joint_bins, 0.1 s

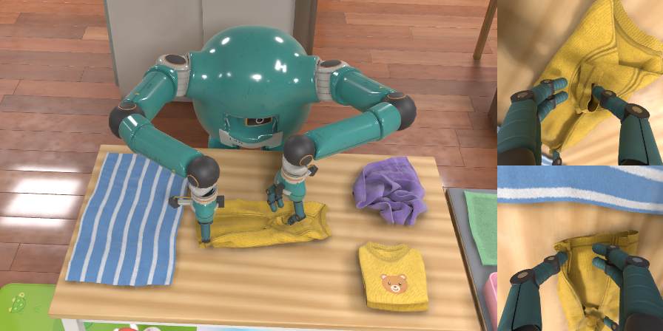R joints 136 48 -80 67 108 -103 -135, 600 -98 811, -16 -2 -99, -98 -11 16, 37, tips 0 -28 145, 12 26 146, -12 26 146. L joints 143 60 -89 91 -63 89 100, 540 97 818, -10 -8 -99, 76 63 -13, 37, tips 0 28 145, 12 -27 146, -12 -26 146. Torso joints 222. Base. Camera 1634 23 1993, -73 -1 -68, -4 100 2

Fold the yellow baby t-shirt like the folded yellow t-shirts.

127 131 129 135 129 129 132 74 128 128 128 128 128 128 128 128 128 128 128 128 130 129 127 130 74 128 128 128 128 128 128 128 128 128 128 128 128 128
